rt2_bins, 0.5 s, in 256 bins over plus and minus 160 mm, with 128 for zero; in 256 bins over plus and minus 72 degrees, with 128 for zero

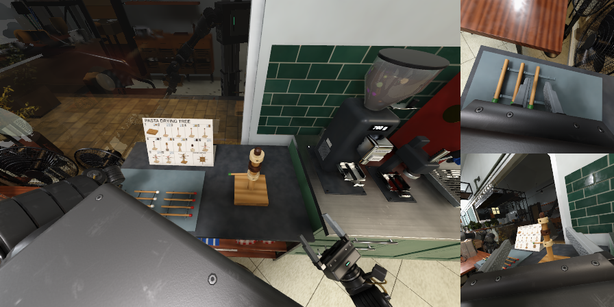R 372 -130 1092, 48 84 24, 87 -50 0, 110. L 151 770 872, -25 52 -82, 90 44 0, 28. Base. Camera 119 37 1610, 58 31 -75, 47 -88 0

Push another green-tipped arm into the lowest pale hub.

0 128 128 128 128 128 128 0 129 127 104 128 128 128 191 128 128 128
